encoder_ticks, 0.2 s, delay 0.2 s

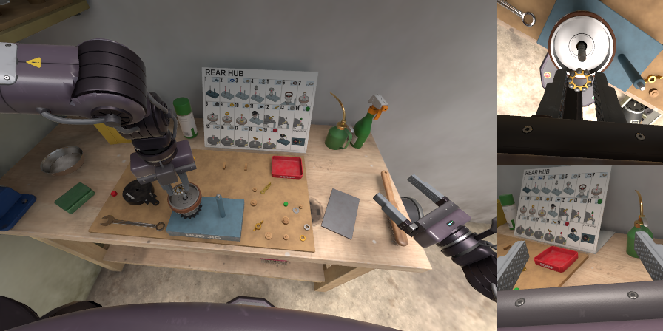R joints 37 107 -100 124 53 23 -109, 414 -334 214, 86 51 0, 51 -86 0, 110. L joints 139 47 -126 130 -72 24 12, 375 192 223, 1 1 -100, 43 -90 0, 27. Torso joints 797. Base. Camera 130 5 622, 63 5 -78, 8 -100 0
2474,3261,909,3463,2656,2314,812,110,3627,2586,615,3528,1228,2327,2183,27,797,0,0,2048

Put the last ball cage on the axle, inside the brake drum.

2474,3261,909,3463,2656,2314,812,110,3621,2583,612,3517,1230,2323,2174,25,797,0,0,2048
